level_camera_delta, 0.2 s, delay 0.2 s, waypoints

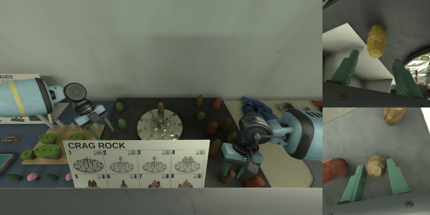R 266 489 127, -6 94 -33, -99 0 17, 35. L -255 458 280, 38 87 -32, 63 1 78, 56. Base. Head 0 46. Camera 567, 0 72 70, 100 0 0

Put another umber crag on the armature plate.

R500493500501500500465 L500500500 B500500500 E501499
